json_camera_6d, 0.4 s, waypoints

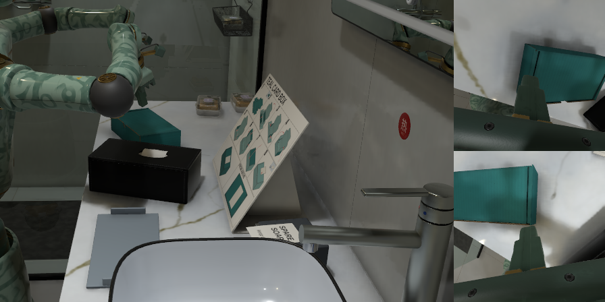R -234 -138 1636, 12 70 71, 69 45 -56, 0. L -303 -225 1937, 19 98 10, 47 0 -88, 0. Base. Camera 658, 5 -93 -37
{"right": {"position": [-0.234, -0.138, 1.636], "rotation": [0.714, -0.554, 0.429, 0.691, 0.455, -0.562], "gripper": 0.000}, "left": {"position": [-0.303, -0.225, 1.937], "rotation": [0.864, -0.213, 0.456, 0.467, 0.004, -0.884], "gripper": 0.000}, "base": [0.000, 0.000, 0.000]}

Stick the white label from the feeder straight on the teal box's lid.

{"right": {"position": [-0.233, -0.138, 1.636], "rotation": [0.714, -0.554, 0.429, 0.691, 0.455, -0.562], "gripper": 0.000}, "left": {"position": [-0.303, -0.225, 1.938], "rotation": [0.864, -0.213, 0.456, 0.467, 0.004, -0.884], "gripper": 0.000}, "base": [-0.018, 0.003, -0.030]}
